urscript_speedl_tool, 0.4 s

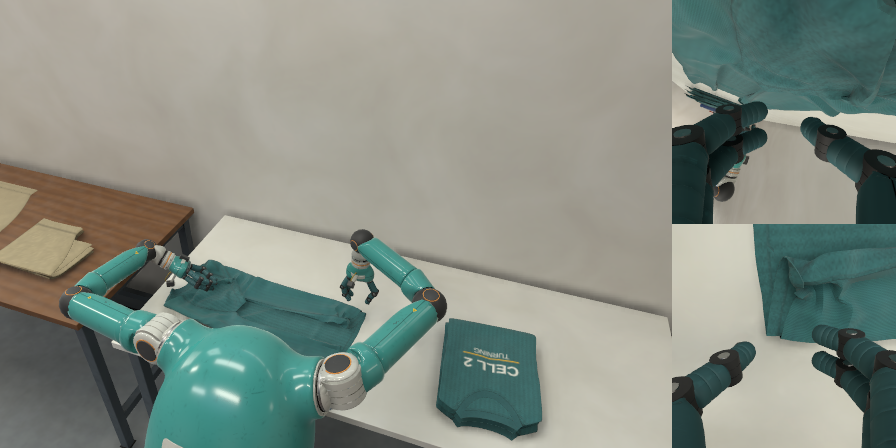R 96 1222 1245, 0 100 0, -92 0 39, 43, tips 0 -31 146, 12 29 147, -12 30 147. L -397 1236 1325, 86 51 -7, -9 28 96, 25, tips 0 22 146, 12 -21 147, -12 -21 146. Base. Camera 1319, 1 60 80, 100 -2 0

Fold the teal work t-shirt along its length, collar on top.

speedl(in_tool([0.000, 0.000, 0.000, 0.00, 0.00, 0.00]), a=5) # right
rq_move(167) # right
set_thumb([0.000, 0.000, 0.000]) # right
set_index([0.000, 0.000, 0.000]) # right
set_middle([0.000, 0.000, 0.000]) # right
speedl(in_tool([-0.056, -0.060, 0.210, 0.48, -0.03, 0.48]), a=5) # left
rq_move(204) # left
set_thumb([0.000, 0.000, 0.000]) # left
set_index([0.000, 0.000, 0.000]) # left
set_middle([0.000, 0.000, 0.000]) # left
set_base([0.000, 0.000, 0.000])
